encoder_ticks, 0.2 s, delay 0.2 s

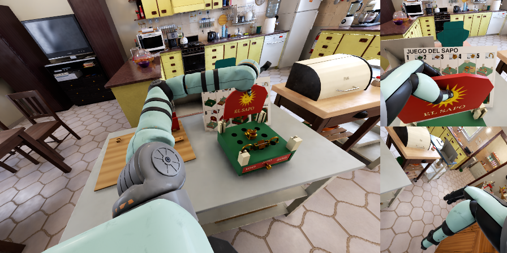R joints 144 65 -85 95 -112 112 -155, 445 -120 534, 0 0 -100, 100 0 0, 81, tips 13 -10 103, 18 89 104, 3 90 105. L joints 56 90 -38 108 81 -103 169, 553 470 291, 64 -7 -76, -4 -100 6, 4, tips 11 -29 104, 17 -44 105, 4 -47 105. Torso joints 239. Base. Head 64 36. Camera 100 80 575, 27 72 -63, 89 -44 -12
3688,2789,1083,3130,775,3319,281,81,13,-10,103,18,89,104,3,90,105,2686,3074,1619,3281,2969,871,3965,4,11,-29,104,17,-44,105,4,-47,105,239,0,0,2048,2777,2460

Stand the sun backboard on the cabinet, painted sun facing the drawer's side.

3688,2789,1083,3131,775,3319,282,81,13,-10,103,18,89,104,3,90,105,2670,3069,1611,3287,2949,879,3979,0,13,-44,99,16,-33,100,4,-42,103,239,0,0,2048,2775,2460
